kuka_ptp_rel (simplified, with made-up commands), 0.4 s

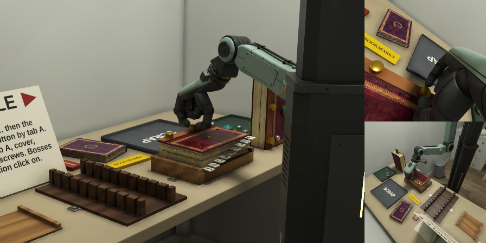R joints -35 -8 113 5 -68 -9, 417 281 90, 1 0 -100, 72 69 0, 11, tips 22 35 128, 23 78 130, 8 53 89, -13 48 80. Torso joints 764. Base. Camera -1185 340 535, 97 -2 -26, -1 -100 1

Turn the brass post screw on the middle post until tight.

PTP_REL {A1 7.46, A2 4.51, A3 -4.51, A4 18.51, A5 -8.96, A6 -32.36}
GRIP(11.6)
